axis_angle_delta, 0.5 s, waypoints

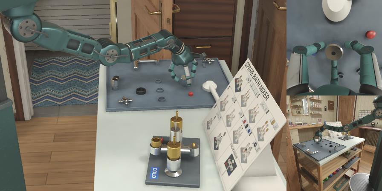R 731 -188 35, 19 -6 -98, -97 13 -20, 62, tips 0 -39 153, 34 20 152, -34 20 153. Base. Camera -717 -1299 956, 64 60 -48, 68 -73 -1

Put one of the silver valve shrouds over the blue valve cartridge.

position: 0.0 0.0 -0.1; rotation: -0.61 -0.76 0.22 0.1; gripper: 5.0; thumb: 0.0 0.7 0.0; index: -0.4 -0.3 0.0; middle: 0.5 -0.3 0.0
base: 0.0 0.0 0.0
